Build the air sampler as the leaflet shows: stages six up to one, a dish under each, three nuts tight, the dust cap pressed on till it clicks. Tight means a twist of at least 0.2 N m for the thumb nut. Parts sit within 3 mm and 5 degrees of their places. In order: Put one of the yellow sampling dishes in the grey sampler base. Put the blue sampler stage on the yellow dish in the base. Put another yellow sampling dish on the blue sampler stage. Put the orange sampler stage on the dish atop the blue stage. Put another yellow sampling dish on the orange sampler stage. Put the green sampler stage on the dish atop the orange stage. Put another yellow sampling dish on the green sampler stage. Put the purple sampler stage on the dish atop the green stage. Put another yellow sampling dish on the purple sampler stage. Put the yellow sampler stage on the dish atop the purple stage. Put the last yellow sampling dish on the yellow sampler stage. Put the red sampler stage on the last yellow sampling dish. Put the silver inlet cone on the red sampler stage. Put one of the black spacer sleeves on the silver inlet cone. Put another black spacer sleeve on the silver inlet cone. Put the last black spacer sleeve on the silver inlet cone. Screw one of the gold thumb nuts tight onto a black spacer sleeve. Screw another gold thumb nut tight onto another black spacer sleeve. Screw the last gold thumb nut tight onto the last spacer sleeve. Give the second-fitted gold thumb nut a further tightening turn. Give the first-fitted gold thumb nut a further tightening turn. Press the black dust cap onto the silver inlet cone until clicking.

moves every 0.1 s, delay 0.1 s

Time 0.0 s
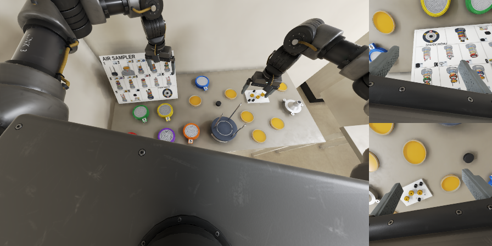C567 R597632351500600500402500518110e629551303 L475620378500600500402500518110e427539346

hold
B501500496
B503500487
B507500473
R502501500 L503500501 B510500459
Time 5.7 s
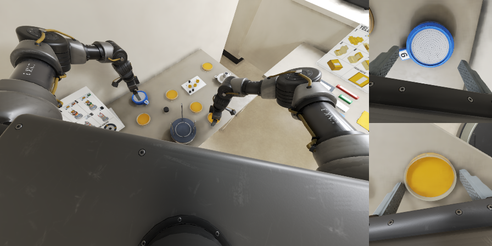C567 R553683340500600500482500402102e593575315 L424668378500600500458500591110e401560335

hold
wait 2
R500499500500500500496
R500498500
R500489500
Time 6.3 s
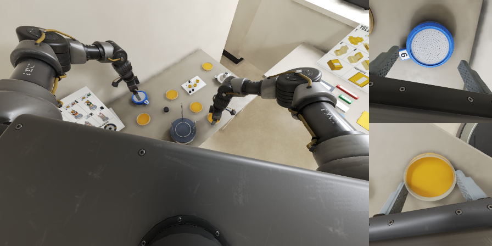C567 R553683340500600500482500402087e593575315 L424668378500600500458500591110e401560335

R499478500500499500500e505482505
R496463499500495500500e506470508
R491454496499490500500
R485447493499487500500
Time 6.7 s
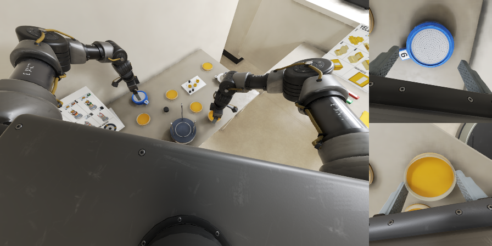C567 R552673340500600500486500401087e595568316 L424667378500600500458500591110e401560335

R481446491500486500500
R479446491500486500500
R479446491499485500500
R479445491499485500500e488457506 Le500499500
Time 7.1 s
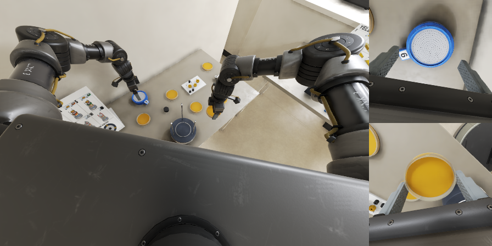C567 R545652337500600501504501400087e596554319 L424667378500600500458500591110e401560335

R479445491499485500500
R478446490500486499500
R476447489500486500500
R471452487500486500500e477456499
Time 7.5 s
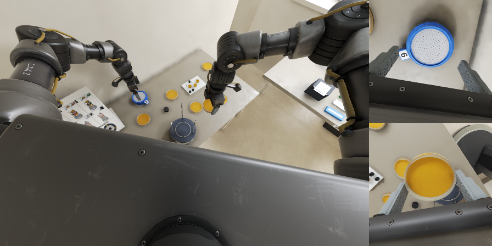C567 R537630333500600500524500403087e591537321 L424667378500600500458500591110e401560335

R465458483499485500500e468454498
R457472478499485500500 L500500500
R452485475499486500500
R452499475500487500500
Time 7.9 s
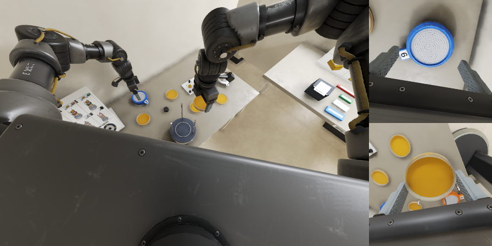C567 R522616326500600500543500410087e580521320 L424667378500600500458500591110e401560335

R455505476500487500500
R462508479500489500500
R470506483500492501500
R483504491500496501500
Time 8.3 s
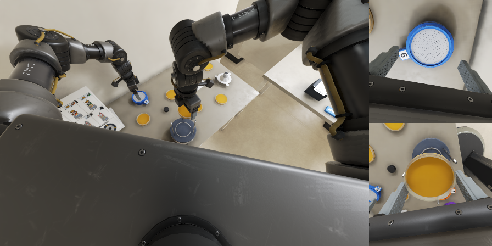C567 R507617317501600500556499417087e562522320 L424667378500600500458500591110e401560335

hold
R500500500
hold
hold
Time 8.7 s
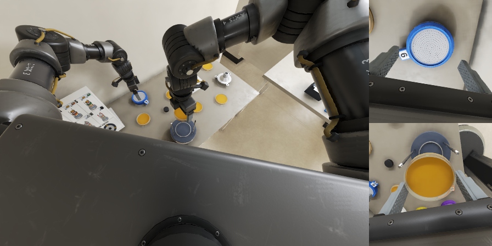C567 R503618315500600500559500419087e558524320 L424667378500600500458500591110e401560335

R498510498
R497523496
R498538496e491525503
R499547499
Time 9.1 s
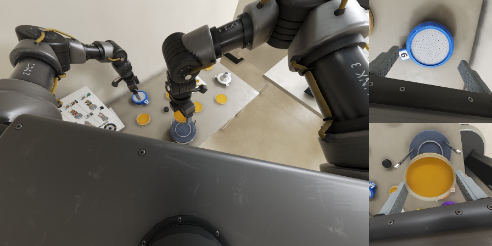C567 R502622315500600500559500419087e557527321 L424667378500600500458500591110e401560336

R500552500
R500554500e496549501
R500554500e499557499
R500553499e502561496
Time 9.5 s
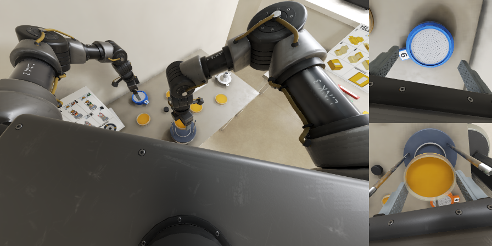C567 R502645314500600499559499419087e554542321 L424667378500600500458500591110e401560335

R501549499e502551494
R501543499e502544493
R500532501e502534493
R501525500e502526494
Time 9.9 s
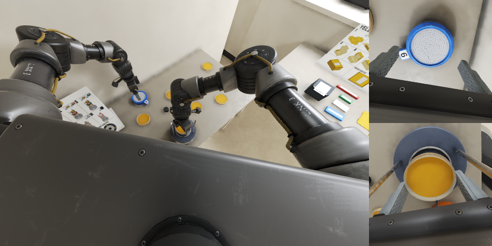C567 R502661314500600499559500419087e555562319 L424668378500600500458500591110e401560335

R501516500e500515496
R500510499
R500507499
R500506500
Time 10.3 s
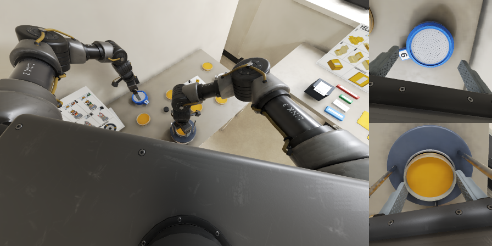C567 R502669314500600500559500419087e555570318 L424667378500600500458500591110e401560335

hold
hold
R500500500500500500514 L501511500
R500500500500500500511 L501521500
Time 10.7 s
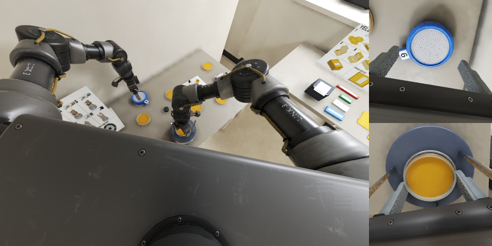C567 R502670314500600500559500419087e555571317 L424667378500600500458500591110e401560335

L501529499
L501529500
L501526500
L500519500
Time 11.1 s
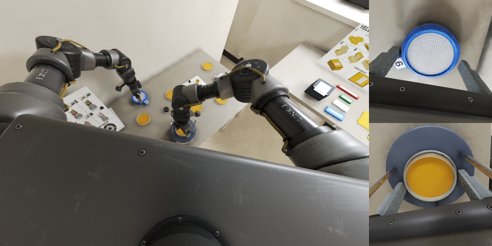C567 R502670314500600500559500419098e555571317 L425679378500600500458500591110e405567335

L500511499
hold
hold
L500500500500500500460
